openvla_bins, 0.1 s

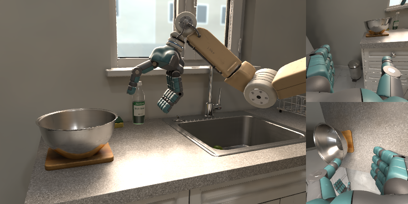R -12 -20 840, -45 89 10, 87 41 25, 100, tips 0 -65 180, 43 61 184, 14 61 184, -14 61 184, -43 61 184. L -203 279 365, -51 -11 85, 86 0 52, 156, tips 0 97 180, 43 -93 183, 14 -93 183, -14 -93 183, -43 -93 183. Camera 364, 0 -98 -21

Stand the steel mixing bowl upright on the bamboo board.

128 128 128 128 128 128 163 128 128 128 128 128 128 128 128 128 128 128 128 128 128 128 128 128 128 128 128 128 255 128 128 128 128 128 128 128 128 128 128 128 128 128 128 128
